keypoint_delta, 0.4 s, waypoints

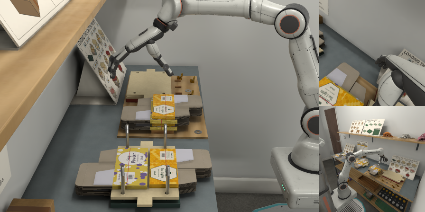R -63 600 1544, 4 100 -7, -100 3 -5, 136, tips 21 -41 161, 30 173 159, 5 173 161, -18 174 155, -41 170 127. Base. Camera 759, 0 42 91, 100 -1 0

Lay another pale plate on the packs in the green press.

R520508643496504499495499511t500500500i500500500m500500500r501500500l500500500 B500500500
